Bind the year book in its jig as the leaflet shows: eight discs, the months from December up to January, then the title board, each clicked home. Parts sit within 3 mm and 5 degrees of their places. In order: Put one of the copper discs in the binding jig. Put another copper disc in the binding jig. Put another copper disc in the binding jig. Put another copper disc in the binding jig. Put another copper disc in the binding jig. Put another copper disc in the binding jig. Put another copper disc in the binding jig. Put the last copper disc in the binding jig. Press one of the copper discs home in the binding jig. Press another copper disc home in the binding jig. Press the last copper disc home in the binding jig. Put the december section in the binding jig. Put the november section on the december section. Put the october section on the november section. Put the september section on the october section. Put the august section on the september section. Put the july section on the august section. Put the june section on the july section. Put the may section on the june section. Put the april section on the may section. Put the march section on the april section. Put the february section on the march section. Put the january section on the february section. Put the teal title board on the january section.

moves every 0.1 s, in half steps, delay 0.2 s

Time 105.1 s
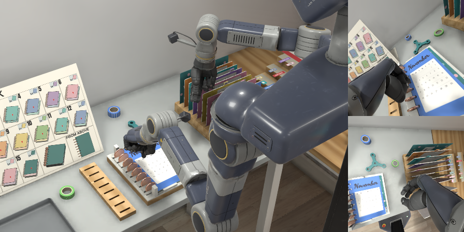C538 R527757611494586449506551586003t514538624i524556625m506556625r490540566l478539559e607701601 L484786570500600500558501419000t521456580i518453624m506456575r490460566l478462560e532755481

R541496580544460513500 L474488479
R543502584545460514500
R543504584545458514500
R543506584545458514500e582510494
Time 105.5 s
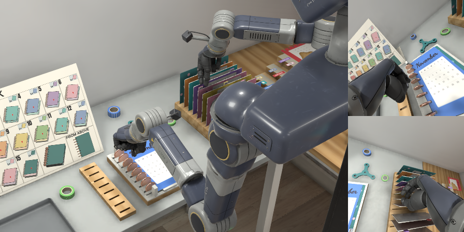C538 R535756630499598480474519595003t514538624i524556625m506556625r490540566l478539560e622699604 L479783566500600500558500419000t521456580i518453624m506456575r490460566l478462560e531755481

R543510584545460514500e578510489
R541516577541464513500
R532530549524478509500
R522538523509492505500
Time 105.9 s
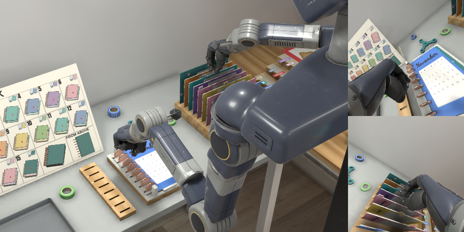C538 R545758650491599512445485582003t514538624i524556625m506556625r490540566l478539560e640702601 L479783567500600500558500419000t521456580i518453624m506456575r490460566l478462560e531755481

R509526508
hold
R500500497500502500500
hold
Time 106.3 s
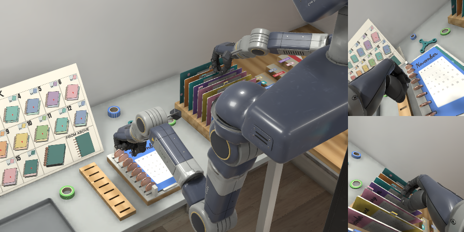C538 R547764653489598516442481579003t514538624i524556625m506556625r490540566l478539560e643705599 L479783567500600500558500419000t521456580i518453624m506456575r490460566l478462560e531755481

R501500498
R500510500
R497520500
R498524499
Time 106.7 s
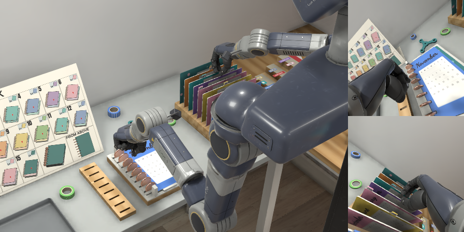C538 R547765653489598516443481580003t514538624i524556625m506556625r490540566l478539560e642706599 L479783566500600500558500419000t521456580i518453624m506456575r490460566l478462560e531755481

R500520497
R501514496
R502512494e497502500
R505510491
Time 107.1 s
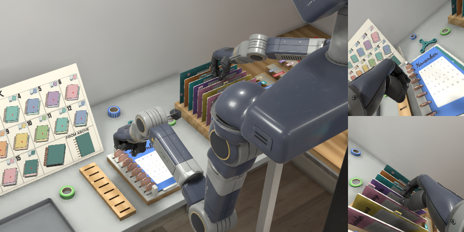C538 R547770654489598516443481580003t514538624i524556625m506556625r490540566l478539560e641709598 L479783567500600500558500419000t521456580i518453624m506456575r490460566l478462560e531755481

R506508492
hold
R501500496
hold
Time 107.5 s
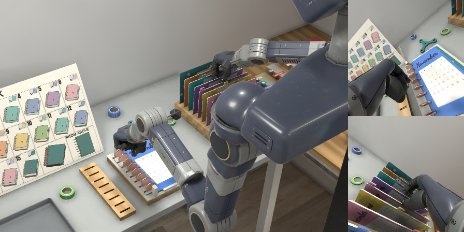C538 R548772653489598516443481580003t514538624i524556625m506556625r490540566l478539560e642710598 L479783566500600500558500419000t521456580i518453624m506456575r490460566l478462560e531755481

Rt501499501
Rt501502501i500497500m500496500
Rt501504500i500496500m500495500
R498496499498500499500t500505500i500495500m500495500
R499486502489500491500t501505499i499499500m500499499
R497472503480500486500t501512496i498496498m500496497r500500498l500500498
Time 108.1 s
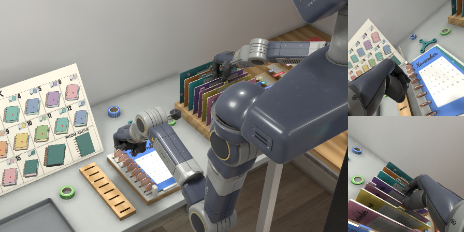C538 R548772652489598515443481580000t515539625i524554625m506553626r490540566l478539560e642709598 L479783567500600500558500419000t521456580i518453624m506456575r490460566l478462560e531755481

R496456502480500486500t502520492i498493496m499492495r500500497
R496440499484500487500t502520491i498491496m499491495r500500497l501500497e475448518
R497418495i498490496m499489495r500500497e489446514
R496396492r500500497l501501498e500446510
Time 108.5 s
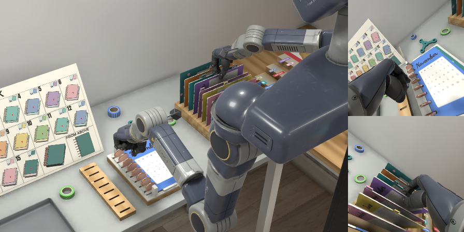C538 R548765653498600502442497581000t515541624i523553625m506553625r490540564l478539558e637698603 L479783567500600500558500419000t521456580i518453624m506456575r490460566l478462560e531755481

R495388491m500490495r500500497l501500498e498442509
R493390489497500500500r500500497l500500498e495444506
R485402480494506498500e479450506
R476420470491514495500t502520492r500501497l500500498e465452505 L500500497
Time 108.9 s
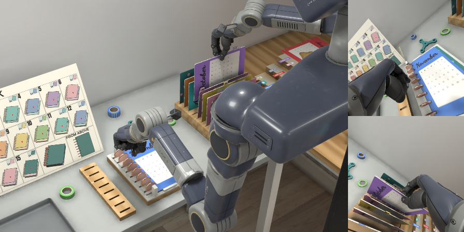C538 R547743652500600500442499581000t515541624i523553625m506552625r490540560l479540555e637685605 L479783566500600500558500419000t521456580i518453624m506456575r490460566l478462560e531755481

R467452452481526492500e438462506
R460482439473536489500l500501498e422474504
R455500432469540488500e413484499
R455508432469542488500r499501499l500501499
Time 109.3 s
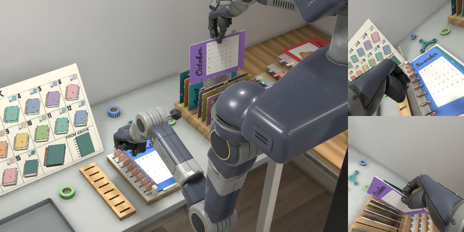C538 R541729643503599488455512589000t515541624i523553625m507552625r491541557l479540553e626677606 L479783566500600500558500419000t521456580i518453624m506456575r490460566l478462560e531755481

R457516432469542490500
R460522432468540492500
R465532433466540498500i498491497r500502499l500501499
R466542434467540502500e461530491
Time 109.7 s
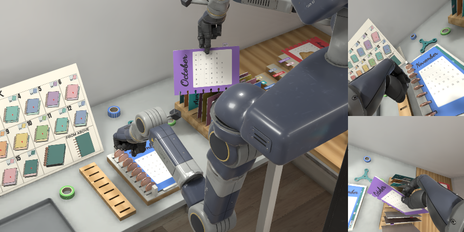C538 R530731627503593464487536592000t515541624i523553625m507552625r490542557l478541552e609678604 L479783566500600500558500419000t521456580i518453624m506456575r490460566l478462560e531756481

R468548435468542505500
R468550435468542505500
R469554436468540505500
R471558440468540508500
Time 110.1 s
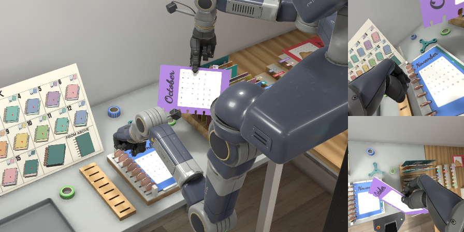C538 R522741612486581443514559580000t515541624i523553625m507552625r490543556l478542551e602687602 L479783566500600500558500419000t521456580i518453624m506456575r490460566l478462560e531755481

R479562447470542512500
R485564452472542519500e532566495
R488566454472542521500
R490570456474542520500
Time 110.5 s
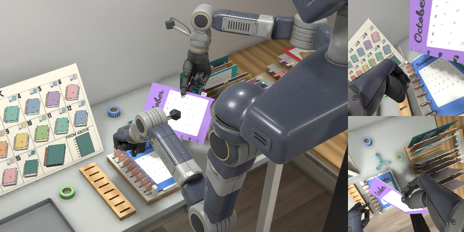C538 R514754599461564433530577556000t515541624i523553625m507552625r490543556l478542551e605701601 L478783566500600500558500419000t521456580i518453624m506456575r490460566l478462560e531755481

R488572457475540521500
R488568461476538519500
R491560472483528515500e524554473
R494552485492516509500
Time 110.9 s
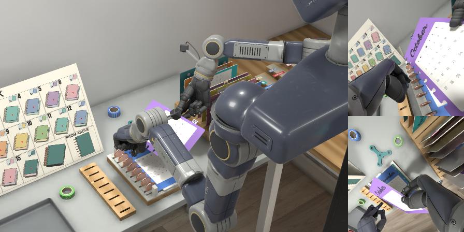C538 R510769590432542440530591529000t515541624i523553625m507552625r490543556l478542551e614719595 L479783566500600500558500419000t521456580i518453624m506456575r490460566l478462560e531755481

R498530493497506503500
hold
hold
hold
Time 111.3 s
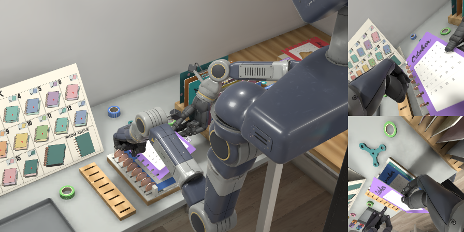C538 R508778587423534445528594520000t515541624i523553625m507552625r490543556l478542551e616723592 L479783566500600500558500419000t521456580i518453624m506456575r490460566l478462560e531755481

R503518497503502503500
R501534496505502504500
R503530497
R504518501
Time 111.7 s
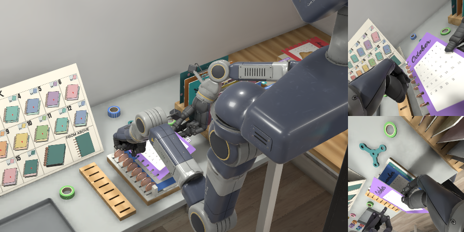C538 R509781587423534446527594521000t515541624i523553625m507552625r490543556l478542551e616726591 L479783566500600500558500419000t521456580i518453624m506456575r490460566l478462560e531755481

R502508501
R499502502
R497500503
R497500503
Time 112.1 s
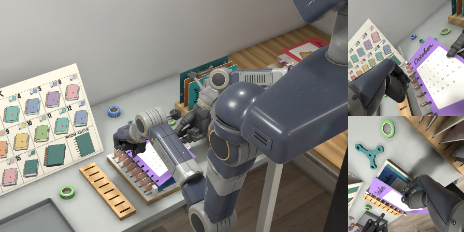C538 R509785588423534447527594521000t515541624i523552625m507552625r490543556l478542551e616727590 L479783566500600500558500419000t521456580i518453624m506456575r490460566l478462560e531755481

R499500502
R499500502
R503500497
R505504494 L503500500
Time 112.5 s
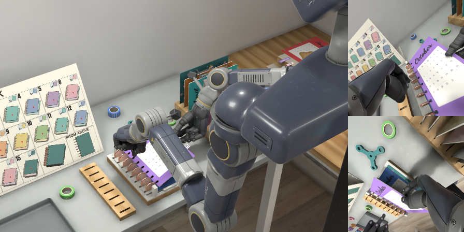C538 R508785589423534447527594521000t515541624i523552625m507552625r490543556l478542551e615726590 L479783566500600500558500419000t521456580i518453624m506456575r490460566l478462560e531755481

R502516491501502498500 L509506505
R498524493 L518512510
R500528497503500497500 L524516515
R504528501503500497500 L527520517
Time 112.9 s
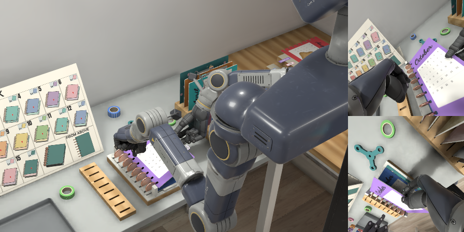C538 R508788588423535447528594522000t515541624i523552625m507552625r490543556l478542551e614728589 L480784567500600500558500419000t521456580i518453624m506456575r490460566l478462560e531755480

R507528501503500497500e490500500 L526518516
R504526501504500495500 L521514512
R503514500 L512508507
hold
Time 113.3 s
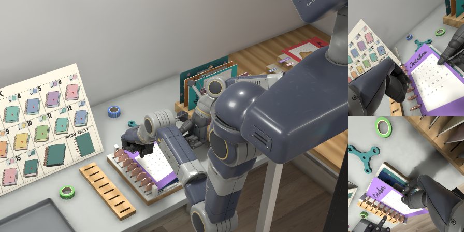C538 R509794588424538448530593523000t515541624i523553626m507553625r490543556l478542551e612728589 L485788571500600500558500419000t521456580i518453624m506456575r490460566l478462560e532756480

hold
hold
Rt501510497i499495498m499495498 L503522500
Rt500499500i500499500m500499500 L504544501498500499500
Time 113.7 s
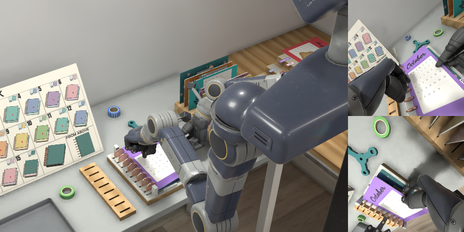C538 R509796588424539448531592524000t515541624i523553626m507553625r490543556l478542551e612728588 L486789572500600500558500419000t521456580i518453624m506456575r490460566l478462560e532756480

Rt500498500i500501500m500501500 L504540498
R503498500t500498500i500503500m500503500 L501522498
R506498502m500502499 L501512498
R511498506m500501499 L503508497
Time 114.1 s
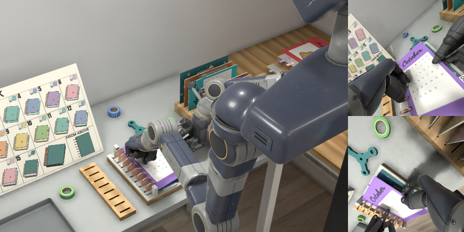C538 R509796588424539448531592524001t515539624i524555626m507555626r490543556l478542551e612728588 L487796572500600500558499419000t521456580i518453624m506456575r490460566l478462560e533756480

R517500511 L503508497
R521492515500496500500 L500510497
R522460518505482494500i499499499 L501512496i499497501
R517426517511468486500r500499502l500499501 L501510496
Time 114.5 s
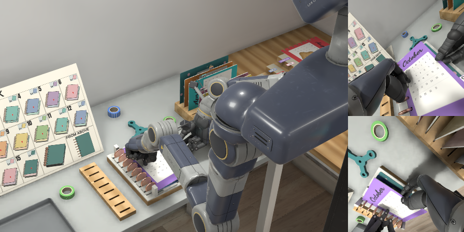C538 R512795591425539447531592524003t515539624i524557626m507557625r490543556l478542551e615728589 L486797572500600500558500419000t521456580i518454624m506456575r490460566l478462560e533756479

R516414518518460481500t500499500r500496504l501497503e472428541 L501512496
R518414520522456479500i501500500r500499505l500499504e468420539 L501508496i499495501
R521418525528452481500m499500500r500499503l500499503e472424531 L502498494
R526422529534450484500r500501504l501499505e479426526 L501482496
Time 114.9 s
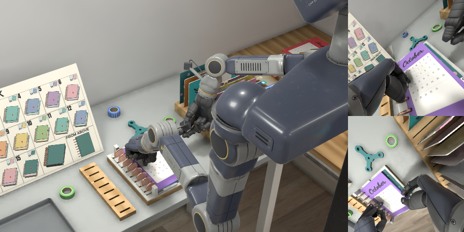C538 R517778595448555435532583545003t515538624i523556625m507556625r490541559l478540554e611714597 L486798572500600500558500419000t521456580i518455624m506456575r490460566l478462560e533755479

R527424530535450485500e485430521 L500460497
R530426530535452485500r500501503l501500504e489434517 L497448495i500498501
R535438533537452486500r500500502e499436514 L490448490
R540452540539454490500e517442514 L483452486
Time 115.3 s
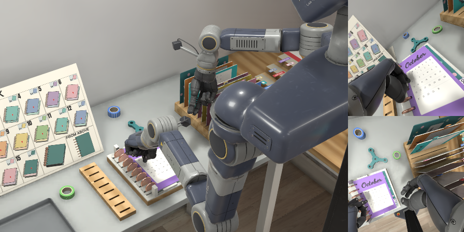C538 R525763602480577439519564575004t515538624i524556625m506556625r490542564l479539558e608699602 L486791572500600500558499419000t521456580i517453624m506456575r490460566l478462560e532756480

R550468549541456500500r500499501 L471464476
R559482558545458508500r500499501 L463478470
R565494563544458513500 L475490480i500501500
R568502566544458513500e601492500
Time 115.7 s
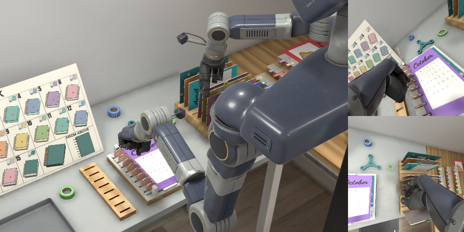C538 R536756614499593464490535593004t515538624i524556625m506556625r490541565l479539560e619689605 L480783567500600500558499419000t521456580i517451625m506456575r490460566l478462560e531755481

R571506565545460514500e606494491 L500498497
R569506564545460514500e608500482
R566510561544460513500e605514472
R561514558540462512500e595522466
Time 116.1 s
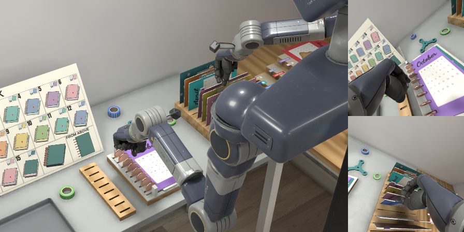C538 R551757631495600498458500591004t515538624i524556625m506556625r490541566l479539560e642688603 L479783566500600499558499419000t521456580i518453624m506456575r490460566l478462560e531755481

R545528539525478507500e557526474
R528538520
R509526508502500501500
hold
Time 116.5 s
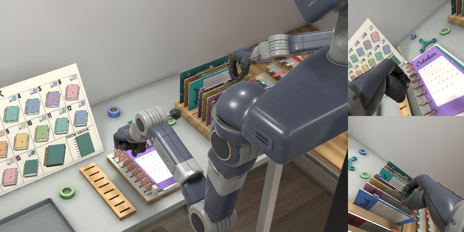C538 R562763641489598516443481580004t515538624i524556625m506556625r490541566l479539560e656693598 L479782566500600500558499419000t521456580i518453624m506456575r490460566l478462560e531755481

R500498497500500500500
hold
hold
R501512496
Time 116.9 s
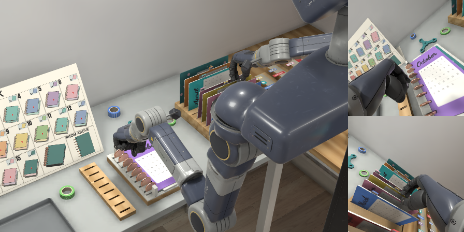C538 R562764641489598516443481580004t515538624i524556625m506556625r490541566l479539560e657694597 L479783566500600499558499419000t521456580i518453624m506456575r490460566l478462560e531755481

R500524497
R500524497
R500520497
R503514497
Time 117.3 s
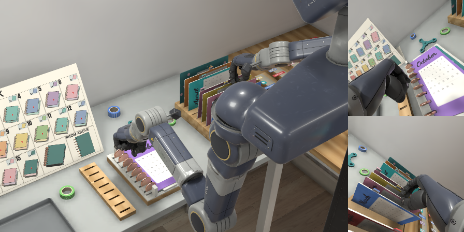C538 R562768641489598515443481580004t515538624i524556625m506556625r490541566l479539560e656697597 L479783566500600499558499419000t521456580i518453624m506456575r490460566l478462560e531755481

R502512494
R505510491
R505508491
R504504493
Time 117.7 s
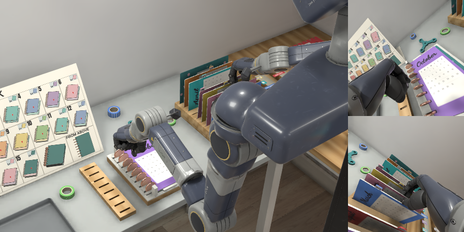C538 R562771640489598516443481580004t515538624i524556625m506556625r490541566l479539560e657700596 L479783566500600499558499419000t521456580i518453624m506456575r490460566l478462560e531755481

hold
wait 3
Rt500504500i500496500m500496500
Rt500505500m500495500
R500498497498500499500t500505500i500495500m500495500
